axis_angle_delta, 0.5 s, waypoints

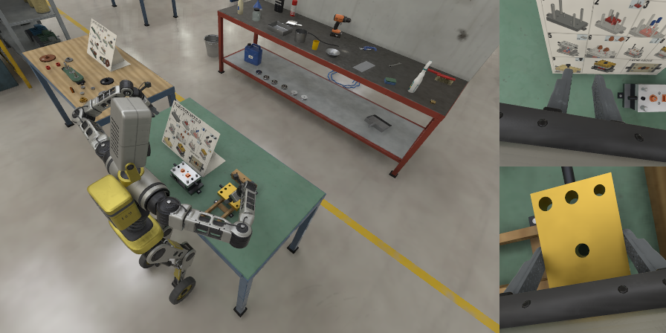R 419 -230 902, 0 50 -87, 100 -1 -1, 96. L 390 358 1170, 49 -10 -87, -21 -98 0, 28. Base. Camera -158 -758 2108, 51 39 -77, 67 -74 7

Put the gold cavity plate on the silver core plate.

right position: -2.9 4.7 7.6; rotation: 0.21 -0.98 -0.01 0.6; gripper: 8.4
left position: -0.1 0.1 0.0; rotation: -0.53 -0.85 0.02 0.1
base: 0.0 0.0 0.0
